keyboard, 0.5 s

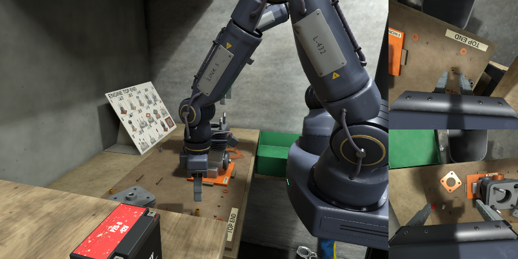R 122 189 966, 0 100 0, -30 0 -95, 110. L 6 364 573, 0 100 0, -3 0 -100, 28. Base. Camera 1242, 0 31 95, 100 1 0

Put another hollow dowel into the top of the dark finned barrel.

R> d25 f2 w64 L> f1 w1
